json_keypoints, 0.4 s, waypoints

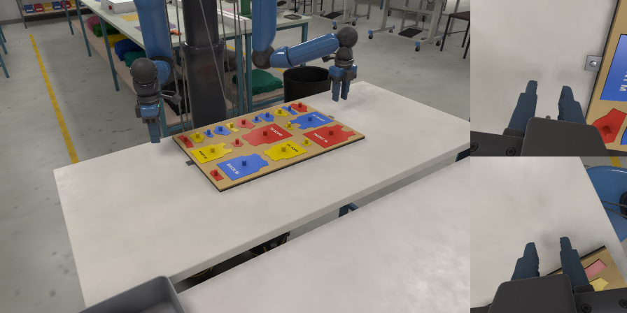R 310 -277 62, 0 0 -100, -98 20 0, 30. L 262 437 61, 0 0 -100, 9 -100 0, 30. Base. Camera 1391 -328 630, -81 24 -53, 31 95 -4
{"right": {"points": [310.2, -277.3, 182.3, 334.6, -282.2, 62.3, 286.1, -272.1, 62.3]}, "left": {"points": [262.2, 437.6, 181.3, 264.7, 412.5, 61.4, 260.0, 461.9, 61.2]}, "base": [0.0, 0.0, 0.000]}

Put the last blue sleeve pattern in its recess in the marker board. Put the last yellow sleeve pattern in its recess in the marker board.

{"right": {"points": [311.6, -281.8, 183.0, 336.0, -286.8, 63.0, 287.4, -276.7, 63.0]}, "left": {"points": [259.1, 440.4, 181.2, 261.4, 415.5, 61.2, 256.7, 464.9, 61.2]}, "base": [0.0, 0.1, 0.000]}
